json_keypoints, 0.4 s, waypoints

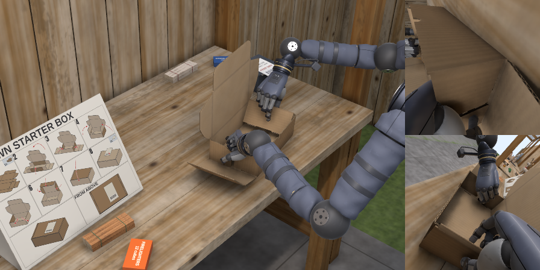R 572 -14 58, -1 14 -99, -7 99 14, 14, tips 15 29 125, 15 69 125, 6 46 77, -10 40 66, -22 39 59. L 588 231 24, 73 23 -64, -14 97 18, 0, tips 18 -36 107, 19 -50 107, 6 -46 63, -10 -43 56, -22 -42 51. Base. Camera -266 1485 1180, 49 -66 -58, -80 -60 1
{"right": {"points": [573.0, -31.1, 176.9, 573.2, -30.6, 55.7, 570.8, 3.0, 60.6], "thumb": [14.6, 28.5, 124.8], "index": [15.3, 69.1, 125.0], "middle": [6.1, 46.1, 77.1], "ring": [-10.4, 40.3, 65.5], "little": [-21.7, 38.8, 59.3]}, "left": {"points": [499.8, 203.7, 101.0, 586.5, 240.6, 26.0, 589.4, 221.1, 22.5], "thumb": [18.0, -35.6, 106.8], "index": [19.5, -49.6, 107.2], "middle": [6.4, -46.0, 63.4], "ring": [-10.0, -43.1, 56.2], "little": [-21.7, -41.7, 50.5]}, "base": [0.0, 0.0, 0.000]}

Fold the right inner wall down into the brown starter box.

{"right": {"points": [575.1, -38.0, 175.1, 574.1, -27.2, 55.1, 572.9, -7.5, 58.6], "thumb": [19.7, 65.7, 108.0], "index": [20.4, 37.7, 113.3], "middle": [5.9, 45.1, 71.8], "ring": [-10.4, 40.4, 61.4], "little": [-20.5, 39.9, 56.0]}, "left": {"points": [500.1, 204.3, 92.8, 587.1, 241.9, 18.5, 590.1, 222.1, 14.8], "thumb": [23.2, -57.1, 89.8], "index": [22.6, -36.4, 99.5], "middle": [6.4, -45.3, 63.0], "ring": [-10.1, -42.8, 56.0], "little": [-21.4, -41.8, 50.5]}}
